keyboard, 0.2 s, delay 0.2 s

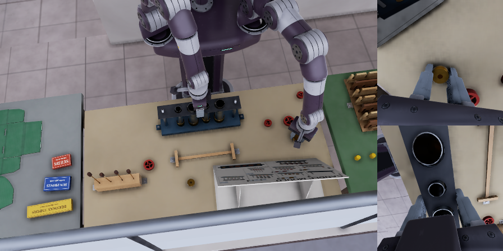R -24 1214 612, 0 100 1, 12 1 -99, 56. L 379 1346 525, 0 100 1, -79 0 61, 28. Base. Camera 2162, -5 91 40, 100 5 0

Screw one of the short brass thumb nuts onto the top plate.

R> x10 L> x28
